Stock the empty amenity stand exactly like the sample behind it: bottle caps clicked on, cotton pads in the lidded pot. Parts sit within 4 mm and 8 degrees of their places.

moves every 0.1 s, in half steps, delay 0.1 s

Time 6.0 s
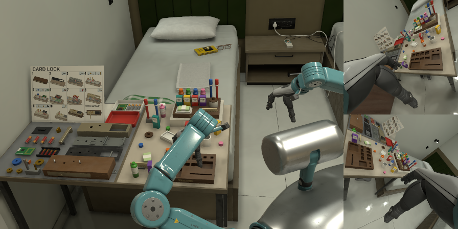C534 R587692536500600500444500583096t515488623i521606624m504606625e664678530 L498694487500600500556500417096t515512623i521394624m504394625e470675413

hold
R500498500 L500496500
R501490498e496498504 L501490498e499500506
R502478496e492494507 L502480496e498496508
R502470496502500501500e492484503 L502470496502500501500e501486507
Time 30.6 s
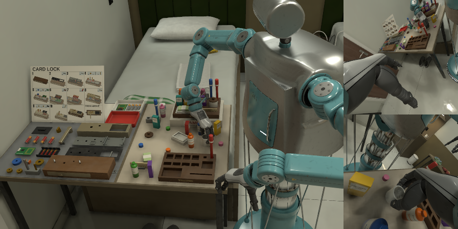C534 R518749580500600500540500409040t515518625i524573626m507574625e527662656 L532699440500600500572500431096t515512623i521394624m504394625e617647406

R500498500t501510498i499498499m500496499
R500490500i499496499m500495499
R500478500
R495460497t500508499
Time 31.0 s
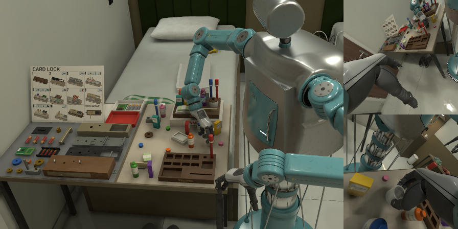C534 R518747580500600500540500409038t515520624i523573625m507573625e527661657 L532699440500600500572500431096t515512623i521394624m504394625e617647406

R487442494
R475430483502498501500
R461430472e477484488
R447442454504494502500
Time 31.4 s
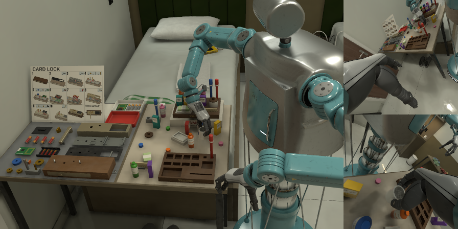C534 R513733577499600500541501409038t515520624i523573625m507573625e526657657 L532699440500600500572500431096t515512623i521394624m504394625e617647406

R443456438505492503500
R452476425507490504500
R468496417507490504500
R491514411506490505500
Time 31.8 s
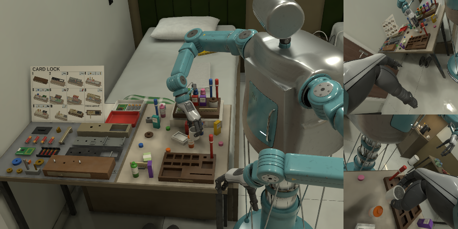C534 R503728562497600505547506412038t515520624i523573625m507573625e512661644 L532699440500600500572500431096t515512623i521394624m504394625e617648406

R512526408506490505500
R534536414506490505500
R549540424506490505500
R552538441503492504500e479526438
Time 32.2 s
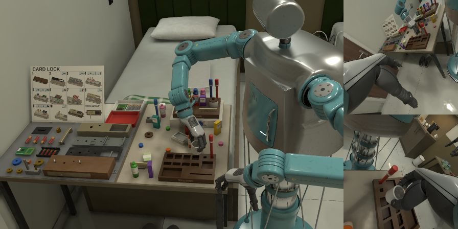C534 R509735544493599510554512416038t515520624i523573625m507573625e502668627 L532699440500600500572500431096t515512623i521394624m504394625e617648406

R545534458501496503500
R530526475
R520520487
hold
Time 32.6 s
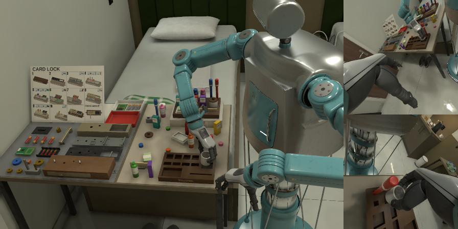C534 R516741538492599511555513417038t515520624i523573625m507573625e501672620 L532699440500600500572500431096t515512623i521394624m504394625e617647406

hold
hold
R500508500498500499500
R500514500496500498500
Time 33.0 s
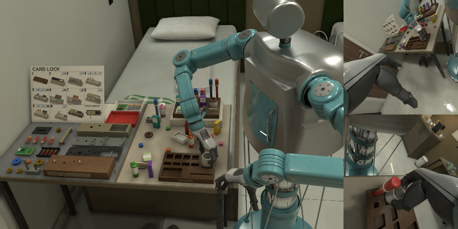C534 R516742537492599510555513417038t515520624i523573625m507573625e501673620 L532699440500600500572500431096t515512623i521394624m504394625e617647406

R503512499
R504504497
R503502495
R503500495
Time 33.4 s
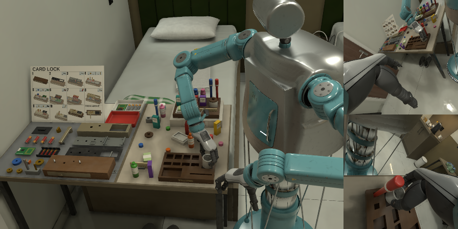C534 R516743537493599509555512417038t515520624i523573625m507573625e502674620 L532699440500600500572500431096t515512623i521394624m504394625e617647406

R501502498496500498500
R499506502495500497500
R497510505492500494500
R496514507490500493500
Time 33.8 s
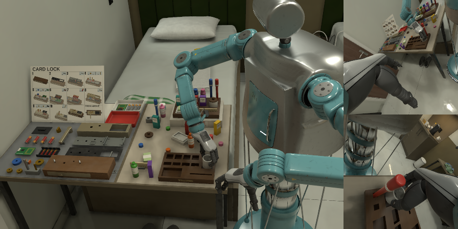C534 R516744537495600506555507417038t515519624i523572625m507572625e502675621 L532699440500600500572500431096t515512623i521394624m504394625e617647406

R496518507488500492500
R495516506490500493500
R496510504494500495500
hold
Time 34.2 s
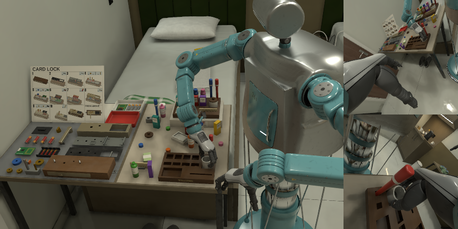C534 R515747538500600499555499417038t515519624i523572625m507572625e505676624 L532699440500600500572500431096t515512623i521394624m504394625e617647406

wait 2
Rt500505500i500499500m500498500
R500500500500498500500t500499500i500499500m500499500
Ri500501500m500501500
R500498500t500498500i500502500m500502500
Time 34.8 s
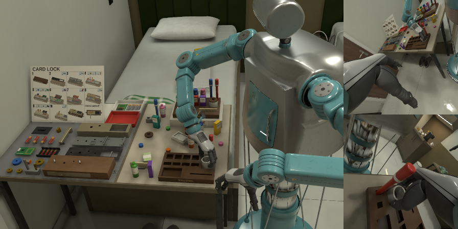C534 R515747538500600499556499417041t515517625i523573625m507573626e505676624 L532699440500600500572500431096t515512623i521394624m504394625e617647406

Rt500498500i500503500m500503500
R500496500t500501500i500500499m500500499
R500490500t500496500i500504500m500505500
R500480500t500504500i500497500m500497500
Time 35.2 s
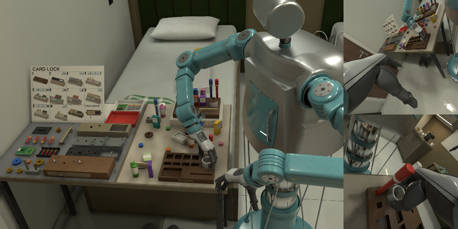C534 R515746538500600499556499417044t515516625i524575625m507576625e504676624 L532699440500600500572500431096t515512623i521394624m504394625e617647406

R500458500t500506500i500496500m500495500
R500436500t500506500i500495500m500494500
R498418504500494500500t500506500i500496500m500495500
R496410513500486500500t500503499i500499500m500499499e488452514
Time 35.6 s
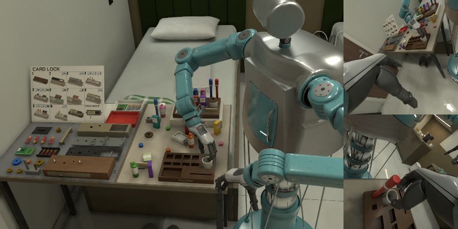C534 R515731539500600498559499419033t515523625i524571625m507570625e503670627 L532699440500600500572500431096t515512623i521394624m504394625e617647406

R491414531500480500500t500507499i500497500m500497499
R484426550501476498500t500501500i501500500m500499500
R478444572501470498500t500503500i500498500m500498500
R474462588503468499500t500499500i500499500m500500501
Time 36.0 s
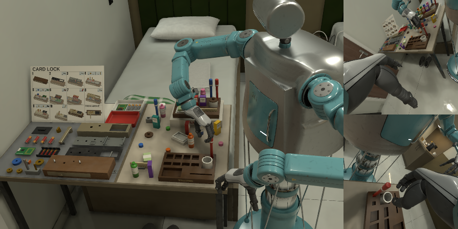C534 R512718549500600498571499429028t515526624i524570625m507568625e504661634 L532699440500600500572501431096t515512623i521394624m504394625e617647406

R471482599503468499500t500499500
R469498603501468498500
R471512604501466498500
R471522604502466501500e526486533
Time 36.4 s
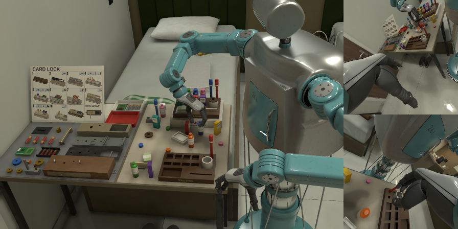C534 R506716570500600498586499448029t515525624i524569625m507569626e511658644 L532699440500600500572501431096t515512623i521394624m504394625e617647406

R470532601502466501500
R471540599502468501500
R473548594503470499500
R475552586504474500500
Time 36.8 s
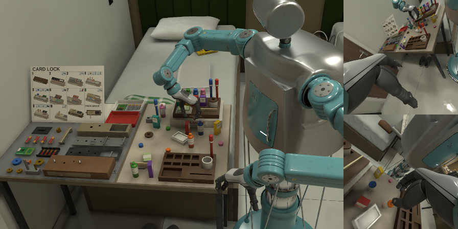C534 R500723591500600499595499469029t515525624i524569625m507569626e516657649 L532699440500600500572500431096t515512623i521394624m504394625e617648406

R480554568502482501500
R486552551502490501500
R492542530
R497530514502498501500
